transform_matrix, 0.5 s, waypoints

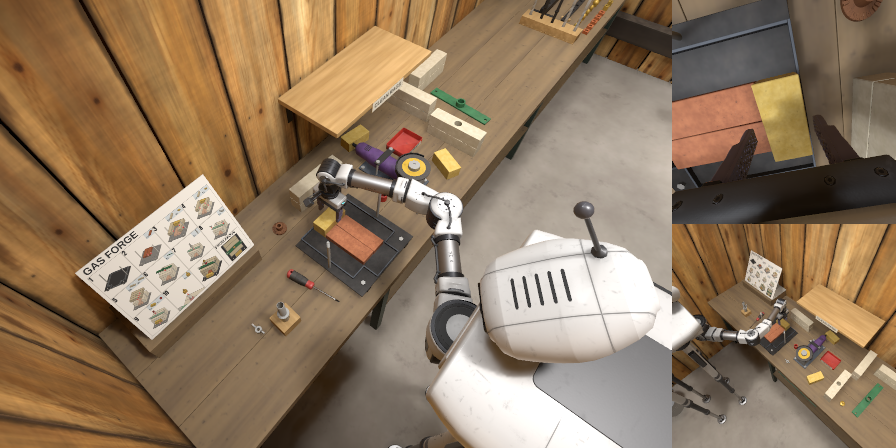R 798 -213 91, 1 1 -100, 100 -1 1, 70. Base. Camera 275 364 1252, 35 -40 -85, -77 -63 -1
matrix: 0.007 1.000 0.015 0.798 1.000 -0.007 0.011 -0.213 0.011 0.015 -1.000 0.091; gripper: 0.070
base: 0.000 0.000 0.000

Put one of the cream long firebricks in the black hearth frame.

matrix: -0.019 0.987 0.163 0.679 0.999 0.013 0.040 -0.222 0.037 0.163 -0.986 0.234; gripper: 0.078
